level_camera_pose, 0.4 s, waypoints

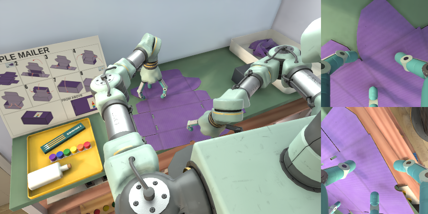R 165 643 479, -10 93 36, -71 19 -68, 74, tips 0 -45 146, 39 23 146, -39 23 146. L -38 642 698, 1 100 0, -21 0 98, 79, tips 0 48 147, 40 -17 146, -43 -28 147. Base. Camera 665, 0 73 69, 100 0 0
R541661370490593536429519432074t500500500i500500500m500500500 L491661425501600500479500598079t500500500i500500500m500500500 B500500500

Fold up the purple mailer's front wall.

R540663377490593536430519431075 L491662424500600500472500596080i501493501m501502500
